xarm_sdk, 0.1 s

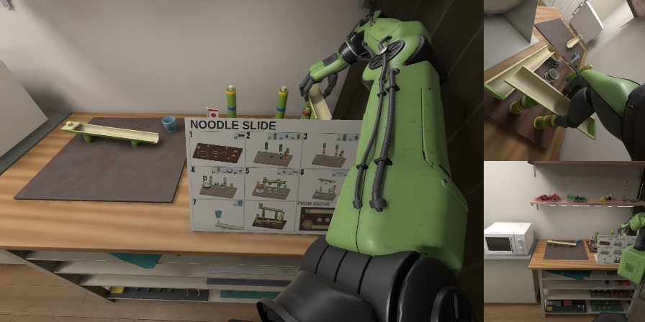R 444 -655 197, 14 -17 -98, 65 76 -3, 41, tips 14 19 124, 24 75 126, 6 75 125, -10 43 56. Base. Head -40 45. Camera 113 -53 524, 54 -45 -70, -64 -77 0
arm.set_servo_cartesian([444.4, -655.0, 197.4, -178.1, 12.6, 139.8])
arm.set_gripper_position(361)
arm.move_thumb(13.8, 19.2, 124.4)
arm.move_index(23.9, 74.7, 125.6)
arm.move_middle(6.1, 75.2, 125.3)
arm.move_ring(-9.8, 42.6, 55.7)
base.move(0.0, 0.0, 0.0)
head.move(-39.9, 44.8)

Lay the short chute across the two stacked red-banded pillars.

arm.set_servo_cartesian([443.4, -655.6, 191.7, -179.2, 12.5, 138.5])
arm.set_gripper_position(229)
arm.move_thumb(15.1, 38.1, 120.5)
arm.move_index(23.2, 65.8, 123.7)
arm.move_middle(5.9, 65.2, 122.3)
arm.move_ring(-9.8, 42.7, 55.6)
base.move(-0.1, 0.0, 0.0)
